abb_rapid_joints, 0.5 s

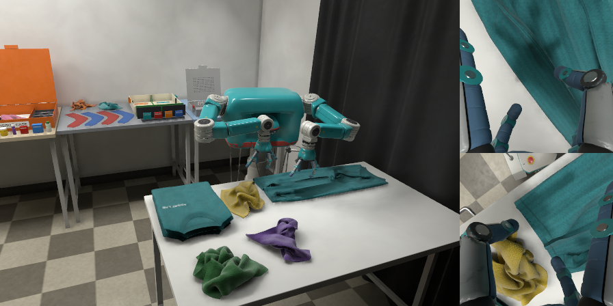R joints 78 35 -67 119 84 -95 72, 338 -72 915, 0 0 -100, 90 43 0, 60, tips 0 -36 123, 92 0 112, 0 37 123, -96 0 109. L joints 75 33 -57 92 79 -101 95, 470 101 922, 0 0 -100, -91 -42 0, 60, tips 0 37 123, 92 0 112, 0 -37 123, -90 0 114. Torso joints 411. Base. Camera 1827 -519 1615, -91 17 -39, 17 98 3
T_ROB_R: MoveAbsJ [78.1,35.2,-67.0,119.0,84.5,-95.4,72.3], vmax, fine, tool0;
T_ROB_R: g_MoveTo 59.8;
T_ROB_R: Set_thumb [0.0,-36.5,123.2];
T_ROB_R: Set_index [92.2,0.0,112.1];
T_ROB_R: Set_middle [0.0,36.7,123.1];
T_ROB_R: Set_ring [-96.1,0.0,108.7];
T_ROB_L: MoveAbsJ [74.6,33.3,-57.4,92.3,79.1,-101.1,94.7], vmax, fine, tool0;
T_ROB_L: g_MoveTo 60.3;
T_ROB_L: Set_thumb [0.0,36.7,123.2];
T_ROB_L: Set_index [92.2,0.0,112.0];
T_ROB_L: Set_middle [0.0,-37.0,122.9];
T_ROB_L: Set_ring [-89.9,0.0,113.9];
Set_torso [411.0];
Set_base [0.0,0.0,0.0];

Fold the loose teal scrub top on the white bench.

T_ROB_R: MoveAbsJ [76.6,34.6,-69.4,120.3,81.8,-93.9,84.7], vmax, fine, tool0;
T_ROB_R: g_MoveTo 59.7;
T_ROB_R: Set_index [96.1,0.0,108.2];
T_ROB_R: Set_middle [0.0,36.6,123.2];
T_ROB_R: Set_ring [-96.5,0.0,108.7];
T_ROB_L: MoveAbsJ [79.5,16.9,-61.8,74.0,75.4,-96.9,82.9], vmax, fine, tool0;
T_ROB_L: Set_thumb [0.0,37.3,123.2];
T_ROB_L: Set_index [96.1,0.0,108.1];
T_ROB_L: Set_middle [0.0,-37.4,122.8];
T_ROB_L: Set_ring [-93.9,0.0,110.3];
Set_base [-0.1,0.0,0.0];
